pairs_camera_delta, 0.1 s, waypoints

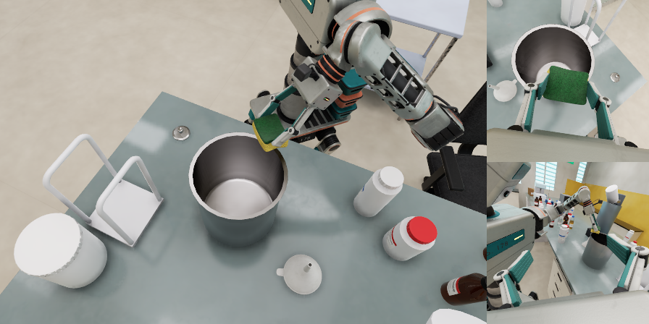R -65 -654 967, 60 76 -26, -67 30 -67, 144. L 71 -87 790, -60 59 54, -35 -80 48, 77. Camera 999, 1 -50 -86

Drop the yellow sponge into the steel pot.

R: position x=+0 y=+0 z=+0 | L: position x=-31 y=+40 z=+1 rotation rx=+1.8 ry=-4.2 rz=-8.7 grip=-1
